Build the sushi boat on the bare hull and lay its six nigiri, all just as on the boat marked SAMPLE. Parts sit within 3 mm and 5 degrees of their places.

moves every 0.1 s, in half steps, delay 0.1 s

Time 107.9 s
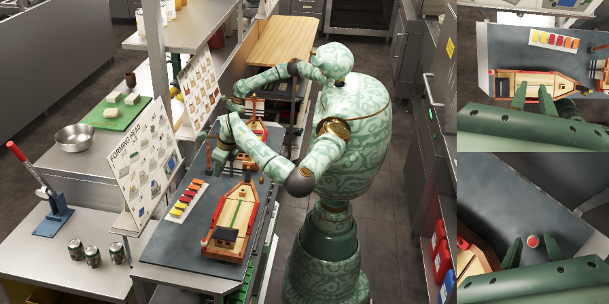C534 R494790732467591476441500581043e579714746 L485727547476597511542500591024e548696493

hold
R500498500500500500460
R500500500500500500460
R500500498500500500461
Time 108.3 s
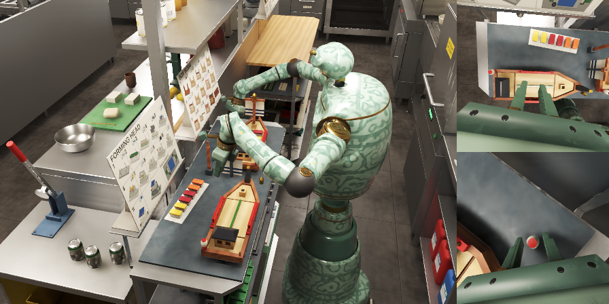C534 R493790732467591476441500581024e579714746 L485727547476597511542500591024e548696493

hold
R502500500
hold
R502490500
R502474502
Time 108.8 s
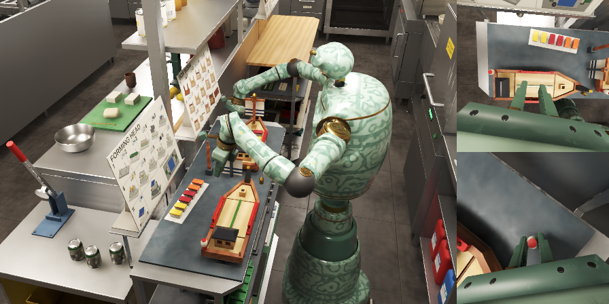C534 R494790732467591476441500581022e579714746 L485727547476597511542500591024e548696493

R504448504
R509426509498502502500e521460516
R513406509498500502500
R518388504498492500500
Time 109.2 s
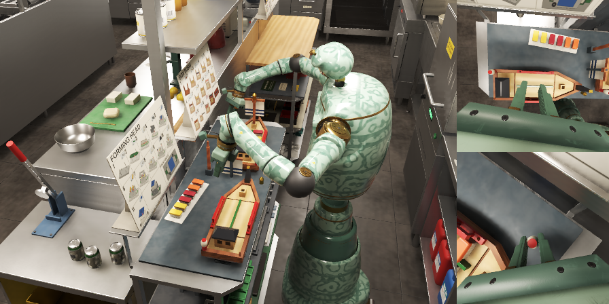C534 R495778734466591476442500581022e582709748 L485727547476597511542500591024e548696493

R518386478500482500500
R515398441502474500500
R512420411502470498500
R510446388502468496500e471468485
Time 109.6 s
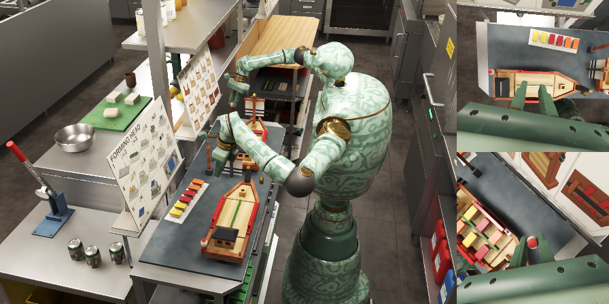C534 R498755726469591472431498572022e587700750 L485727547476597511542500591024e548696493

R511468375504468498500e464470481
R514482371504468498500
R518490369502468498500
R520496371502470498500
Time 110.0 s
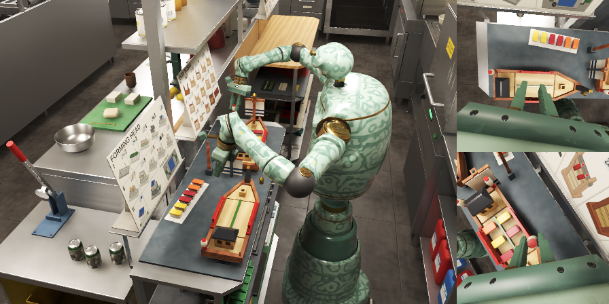C534 R501749696478592469415498552022e578694745 L485727547476597511542500591024e548696493

R522502369502470496500
R526504372500470496500
R529506374500470498500
R531506376500472498500e445488447
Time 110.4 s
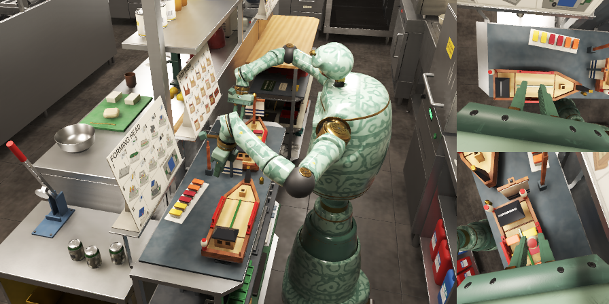C534 R505749672487593467406499534022e568693739 L485727547476597511542500591024e548696494

R535506379500472498500
R539506381500472498500
R540508395498476498500
R538506409498478500500
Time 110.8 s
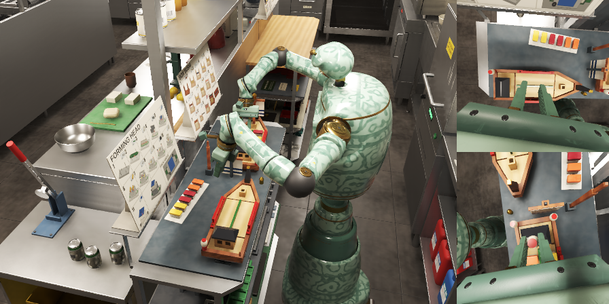C534 R513751646495594466401500514022e556691726 L485727547476597511542500591024e548696493

R532504431498484500500
R525502450498490500500
R517500469498494500500
R509500489
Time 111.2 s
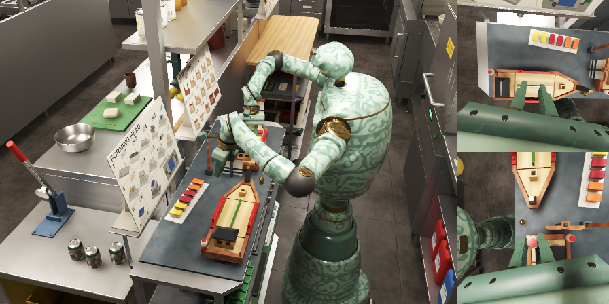C534 R519752632499593464400501503022e550691716 L485727547476597511542500591024e548696493

hold
hold
hold
B500501500
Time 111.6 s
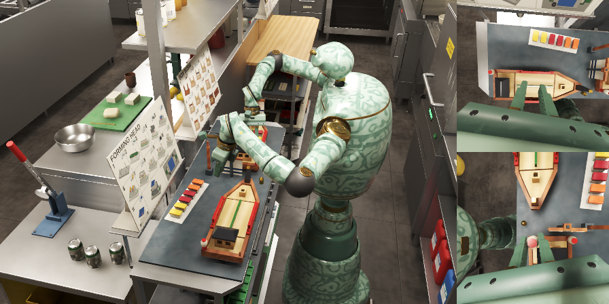C534 R520752631500593464400501503022e550692716 L485727547476597511542500591024e548696493

B500505500
B500511500
B500517500
B500523500
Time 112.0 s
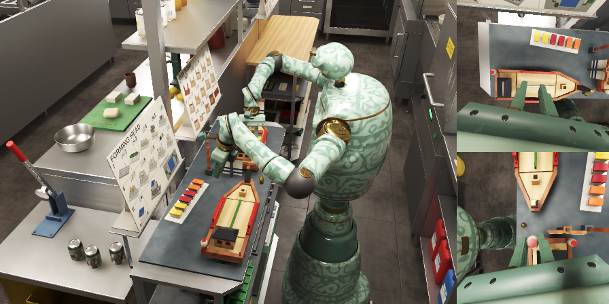C534 R519752629499593464400501503022e549692714 L484727545476597511542500591024e547696491

B500528500
B500532500
B500537500
B499542500
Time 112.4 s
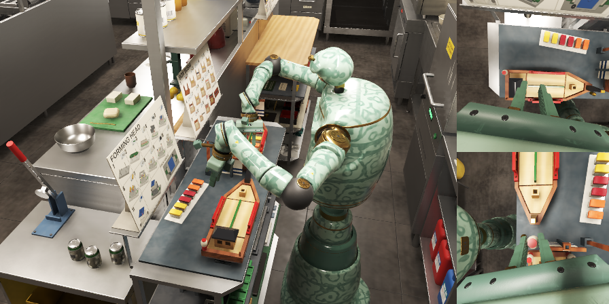C534 R516752616499593464400501503022e546692702 L481727532476597511542500591024e545696480

B499546499
B500548500
B500550500
B500551500
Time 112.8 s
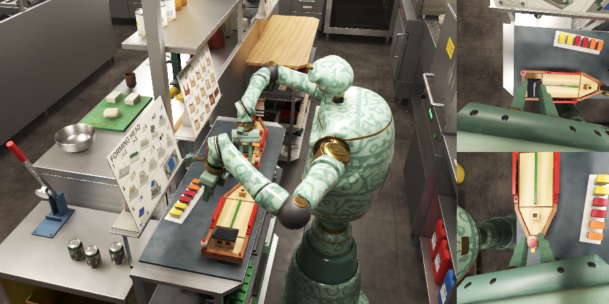C534 R510752594499593464400501503022e540691678 L475727510476597511542500591024e538696456

B500553500
B499553500
B499554500
B500552500
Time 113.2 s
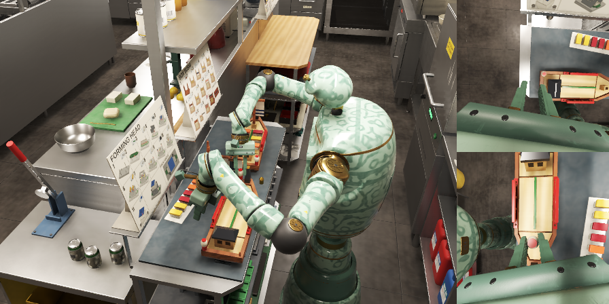C534 R504752571499593464400501503022e534691656 L470727487476597511542500591024e533696433

B500550500
B500548500
B500544500
B500540500
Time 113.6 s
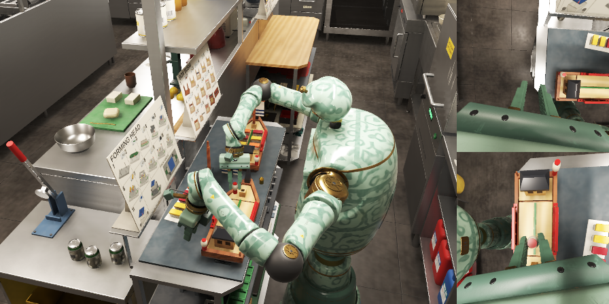C534 R499752553500593464400501503022e530691640 L465727469476597511542500591024e528696418

B500536500
B500531500
B499527500
B499522500
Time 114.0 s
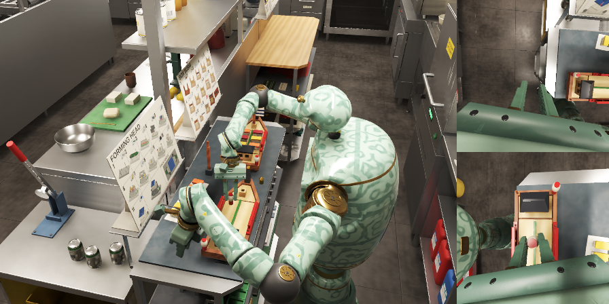C534 R496752539500593464400501503022e526691625 L461727455476597511542500591024e525696403

B500516500
B500510500
hold
hold
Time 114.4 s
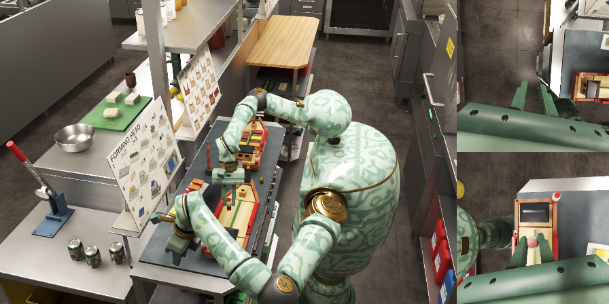C534 R494752533500593464400501503022e524691618 L460727449476597511542500591024e523696395

R502498502
hold
hold
E492500
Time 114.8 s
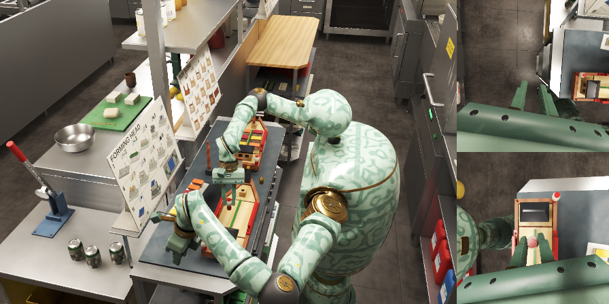C534 R494752533499593464400501503022e524691618 L460727449476597511542500591024e523696395

E468500
E435500
E406500
E393500
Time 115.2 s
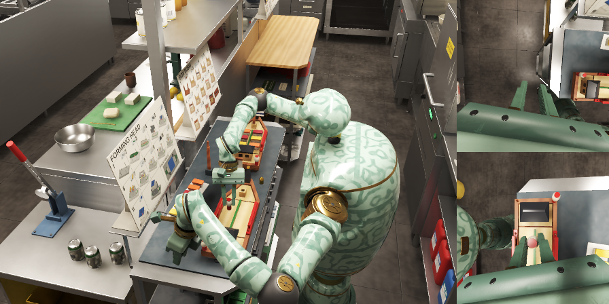C534 R494752533499593464400501503022e524691618 L460727449476597511542500591024e523696395

E400500
E426500
hold
hold
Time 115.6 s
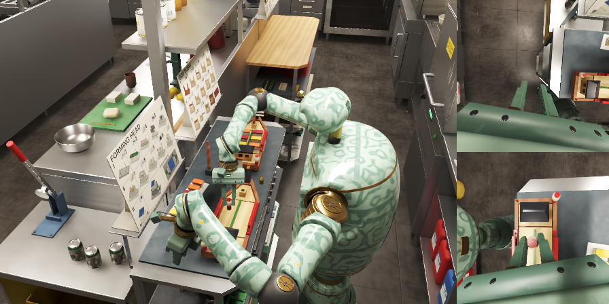C534 R494752533499593464400501503022e524691618 L460727449476597511542500591024e523696395

hold
hold
hold
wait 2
R508500477498498501500
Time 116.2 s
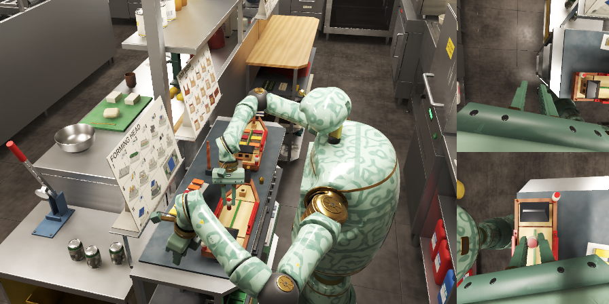C534 R494752533499593464400501503022e524691618 L460727449476597511542500591024e523696395

R517502449497494499500
R525506422496490500500
R529508404494486501500
R530516398494480501500
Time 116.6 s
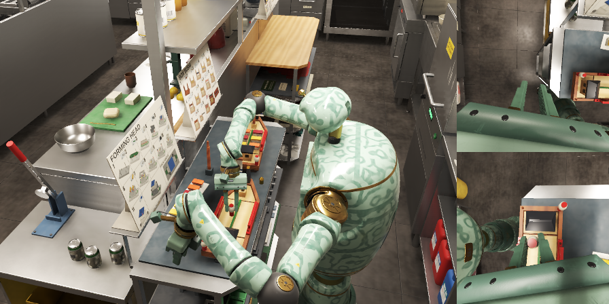C534 R497753523501593463400501499022e521692611 L460727449476597511542500591024e523696395

R529528401496474500500
R520546418496472500500
R509560442497476502500
R503558469498484501500
